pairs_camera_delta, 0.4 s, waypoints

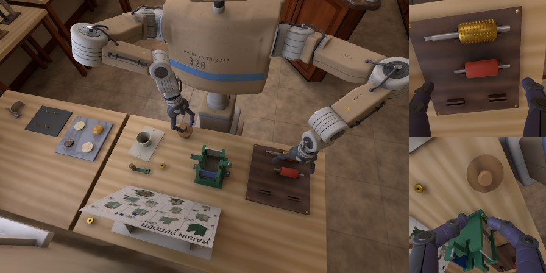R -81 -40 901, 21 63 75, 76 -58 28, 28, tips 0 -23 146, 0 22 146. L 350 118 837, 4 47 88, 95 27 -19, 126, tips 0 74 146, 0 -74 147. Base. Camera 913, -4 -47 -88

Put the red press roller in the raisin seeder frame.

R: position x=+0 y=+0 z=+0 grip=+1 thumb thumb_x=+0 thumb_y=+0 thumb_z=+0 index index_x=+0 index_y=+0 index_z=+0 | L: position x=+9 y=+9 z=+19 rotation rx=-0.4 ry=-2.4 rz=-4.6 index index_x=+0 index_y=+0 index_z=+0 | base forward=+0 left=+0 turn_left=+0.0
